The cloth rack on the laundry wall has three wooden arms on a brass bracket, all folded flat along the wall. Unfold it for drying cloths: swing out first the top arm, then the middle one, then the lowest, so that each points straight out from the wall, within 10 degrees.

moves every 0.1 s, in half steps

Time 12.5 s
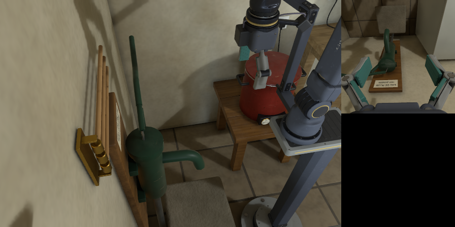C548 R544607377500600500516500401096e610576399

R500500500500500500460
R486496497504494502460
R466488495507484507460
R444478493512474511500
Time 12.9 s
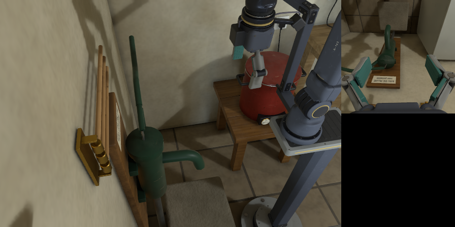C548 R539605376496600504525505403095e607575399

R425470490518464517500
R419466487519460519460
R419464484520458521460
R422466488520458521460
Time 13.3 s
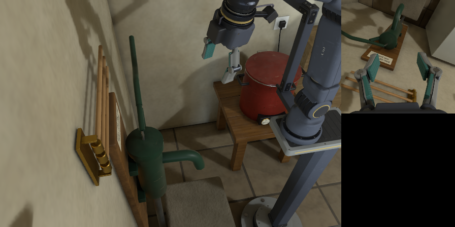C548 R521597373480597515551523417065e593576394

R424466488520460521460
R426466487520458521463
R426468487520458521500
R426470487520458521500
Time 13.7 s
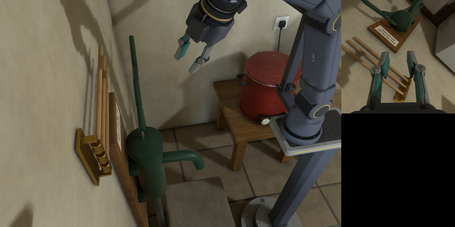C548 R505590371461590520569543441029e583578390

R429470488520458521500
R432472488520458521500
R433476490520458521500
R435478491520458521500
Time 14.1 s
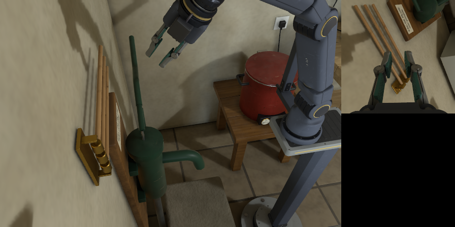C548 R489584368443580517576560473024e577580388

R437482490520458521500
R445488492520460521500
R455496495516466518500
R466502498511472514500
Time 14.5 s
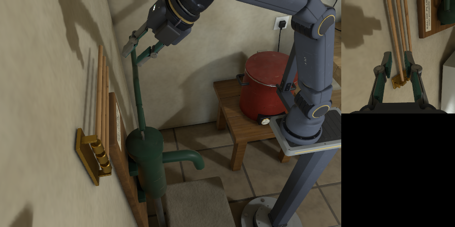C548 R478582367429570510571571502024e576580389

R476506499509478511500
R487504499507486507500
hold
R500500500
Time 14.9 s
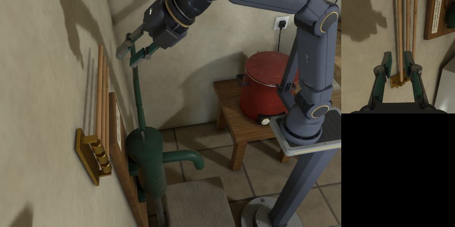C548 R476583366426567506567573511024e578580391

hold
hold
R489512502
R475528506
R457546510
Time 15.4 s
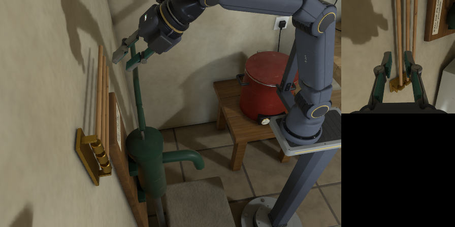C548 R472587367426567506567573511024e577580391

R444560512
R443562510
R450552507
R458538505
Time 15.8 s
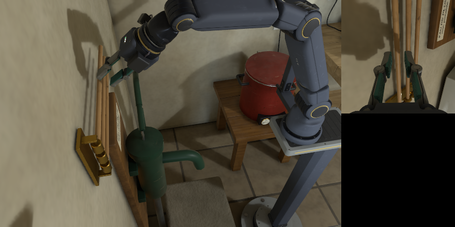C548 R460600369426567506567573511024e570583391

R466530502
R477520500
R485514502
R491508501
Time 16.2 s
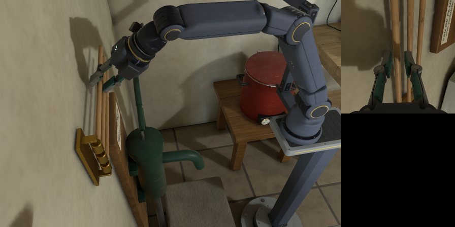C548 R455604370426567506567573511024e565585391

hold
hold
R503500501500500500492
R513500499496504498500
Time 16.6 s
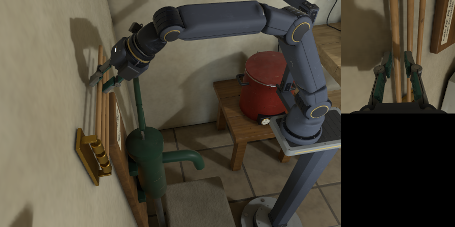C548 R455604370426567506567573510024e565585391

R527500495493508493500
R545502493487514487500
R562506490479520482500
R574508482474526481500
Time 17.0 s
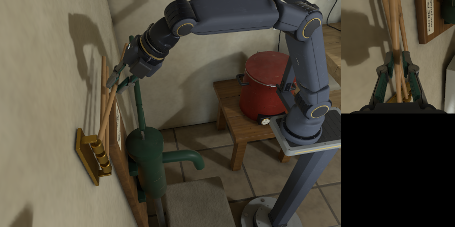C548 R467605368434575506574567492016e570583391

R581504478469530481500
R579504472467534485500
R577502468468536487500
R573500466471538487500
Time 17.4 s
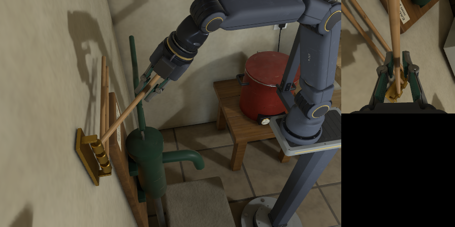C548 R484605361443582503574553458016e580579391

R570498461472540489500
R570498457474542493500
R566498454477544493500
R562498447477544493500
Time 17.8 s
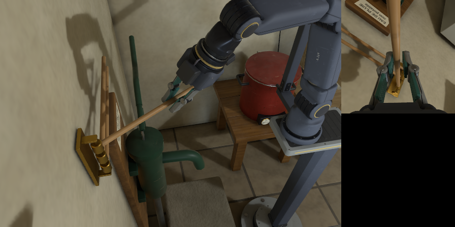C548 R499605352449586505557538427016e587577390

R558498442478544495500
R553500438480546494500
R548500437481546493500
R538500441482540494500
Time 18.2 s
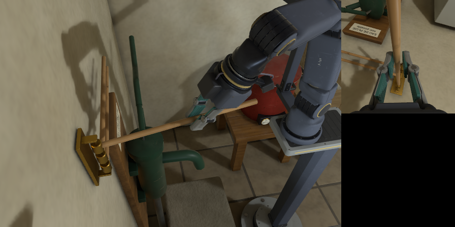C548 R511604338454589508529524407016e585578386

R530500446486532497500
R520500457489526497500
R513502468492518498500
R506502482494508499500
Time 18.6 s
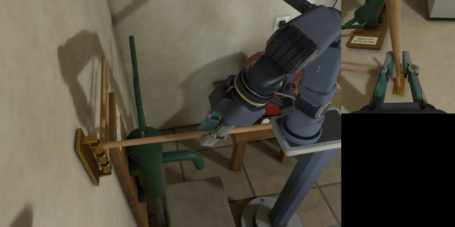C548 R515604329457590509513516402016e582580379

R501500494
R500498500500500500500
hold
hold
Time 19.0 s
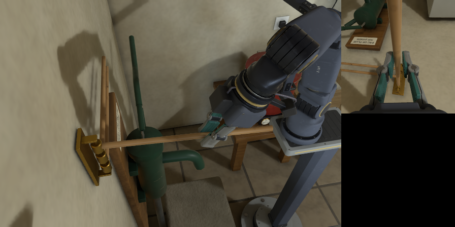C548 R515604329457590509512516402016e581581379

R503488505500500500508
R509474506
R515462505504494500500
R514456503511486503500
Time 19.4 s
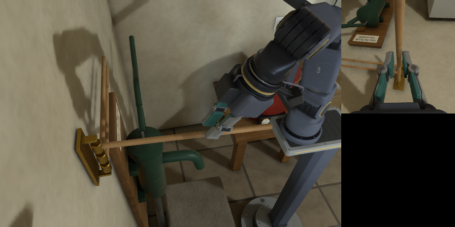C548 R517598330457590510516518403016e581581378

R497460514519472504500
R476470529528462506500
R457482544531458509500
R443490552531456509500
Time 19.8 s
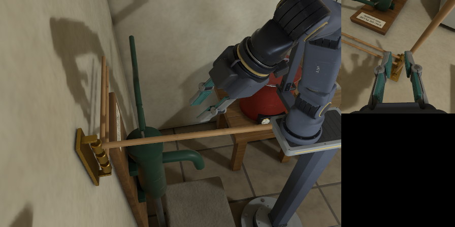C548 R510592338449585514541539417024e581581379

R432500557533456508500
R426508558533456508500
R419514560531456509500
R414518563531456509500
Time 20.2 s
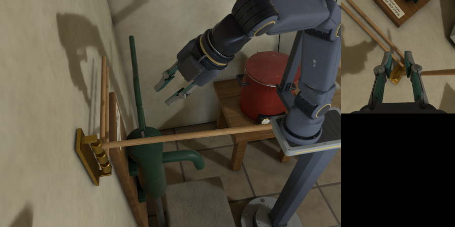C548 R493594351439578515562559447024e581579385

R412524562531456509500
R408530560531456509500
R405536555531456509500
R406542549531458509500
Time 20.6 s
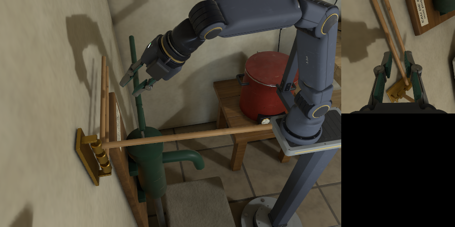C548 R473601364430571511570570486024e578580390

R414546540527462509500
R427546527523468507500
R445540513515480505500
R458534505505490504500
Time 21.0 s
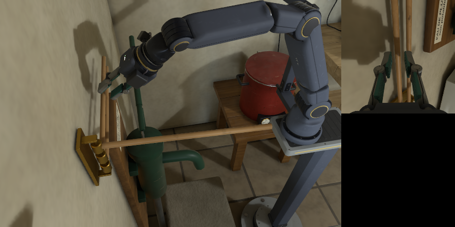C548 R458610369426567507567573511024e570583392

R472526501
R484516501
R493506500500500500500
R497502499
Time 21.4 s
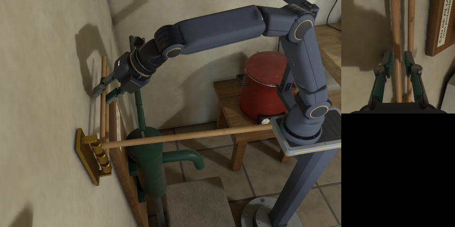C548 R455613369426566506567574511024e567584392

hold
hold
R507500500499502494492
R515500502497506488500
R526502505495510480500
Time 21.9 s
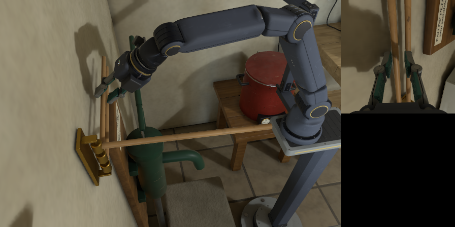C548 R456613370429570507570571509024e566584392

R537502503492512472500
R545504505488516465500
R550506504483520461500
R553506505478522462500
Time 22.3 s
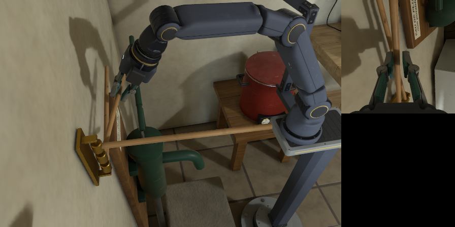C548 R466613370449585507585552494016e562587391

R553504502477524463500
R552502500477524463500
R554502499476526465500
R556502498473528468500
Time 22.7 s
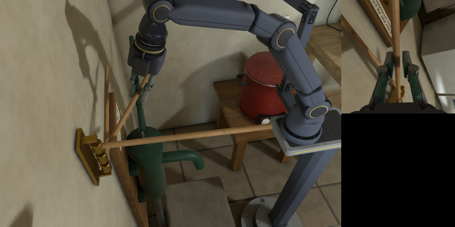C548 R478614370474596497592524470016e558589392

R556500496474528469500
R558500495472528470500
R559500492473530472500
R559500489473530472500
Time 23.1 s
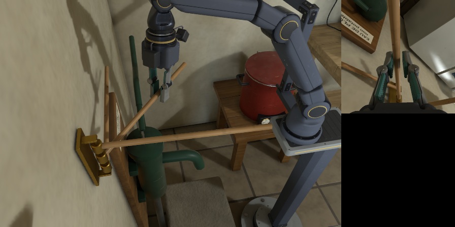C548 R491614369493598480585496447016e562586396

R559498485471530473500
R559498482471532476500
R560498479471532476500
R561498476471530476500
